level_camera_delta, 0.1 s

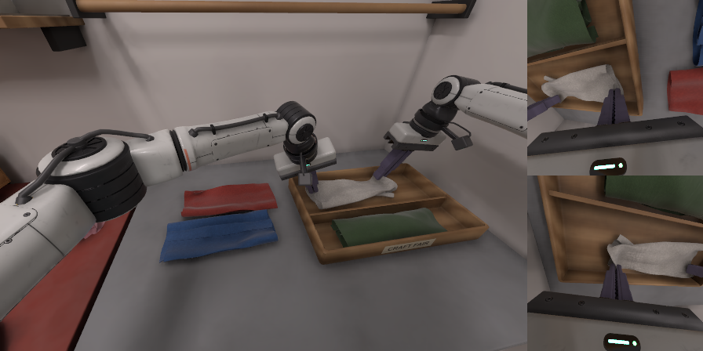R 348 372 500, -20 96 19, -97 -16 -20, 2. L 137 380 448, 32 88 34, -94 35 -4, 2. Base. Camera 411, 0 60 80, 100 0 0

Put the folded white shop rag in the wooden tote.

R501497500 L500500500500500500501 B500500500
